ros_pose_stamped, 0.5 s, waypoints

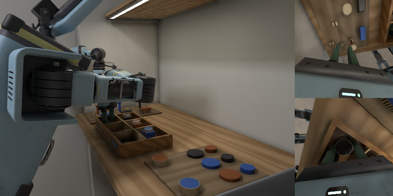R 411 128 31, 0 0 -100, 84 54 0, 54. L 491 353 154, 0 0 -100, -64 -77 0, 24. Base. Camera -85 -843 358, 59 78 -19, 79 -61 -4
right_pose: {position: {x: 0.4108, y: 0.1276, z: 0.0313}, orientation: {x: -0.481, y: -0.876, z: 0.001, w: 0.002}}
right_gripper: {position: 0.0541}
left_pose: {position: {x: 0.4908, y: 0.3534, z: 0.1544}, orientation: {x: -0.941, y: 0.338, z: 0.002, w: 0.001}}
left_gripper: {position: 0.0242}
base: {forward: 0.0000, left: 0.0000, turn_left: 0.000}

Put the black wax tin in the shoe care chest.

right_pose: {position: {x: 0.4108, y: 0.1276, z: 0.0490}, orientation: {x: -0.482, y: -0.876, z: 0.000, w: 0.004}}
right_gripper: {position: 0.0593}
left_pose: {position: {x: 0.4909, y: 0.3534, z: 0.1544}, orientation: {x: -0.941, y: 0.338, z: 0.002, w: 0.001}}
base: {forward: 0.0000, left: -0.0001, turn_left: 0.000}
